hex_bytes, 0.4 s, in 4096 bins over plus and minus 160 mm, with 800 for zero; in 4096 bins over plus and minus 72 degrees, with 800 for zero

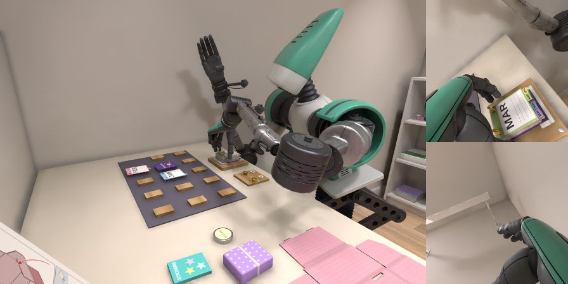R 1 -31 942, -15 -39 -91, -26 -87 42, 96, tips 15 -12 123, 21 106 124, 4 106 125, -13 107 122, -28 104 102. L 37 317 866, -1 100 3, 49 3 -87, 70, tips 15 -5 125, 24 -90 126, 6 -90 125, -10 -40 63, -22 -40 57. Base. Camera 362, 0 31 95, 100 1 0

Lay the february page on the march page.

8008008008008008000008008008008008008008008008008008008008008008007C17E56F88008008004308008008008008008008008008008017FB80C80380780E800800800
